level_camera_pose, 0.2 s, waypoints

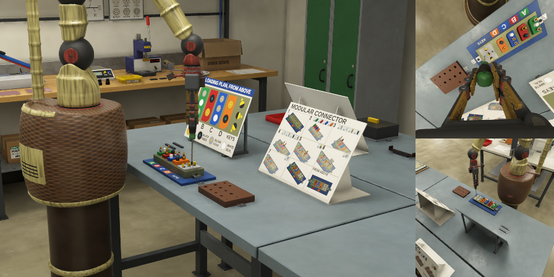R -57 497 2108, -1 100 0, -2 0 100, 31. Base. Camera 725, 0 26 97, 100 0 0
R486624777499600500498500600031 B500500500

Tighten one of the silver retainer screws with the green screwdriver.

R486624777499600500418499557000
